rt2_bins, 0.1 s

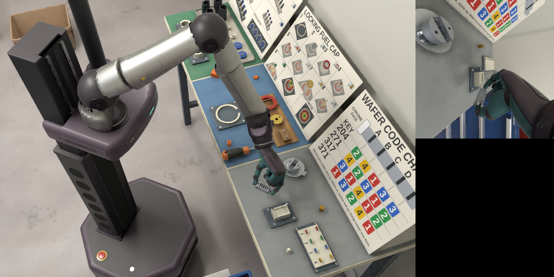R 549 76 80, -14 -59 -80, 99 -16 -5, 32, tips 16 14 124, 15 77 125, 6 45 63, -10 42 56, -22 42 51. Base. Camera 674 -592 1275, -25 53 -81, 92 40 -3

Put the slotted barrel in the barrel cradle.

0 133 126 129 128 128 142 210 128 128 128 128 128 128 128 128 128 127 129 127 128 128 128 128 128 128
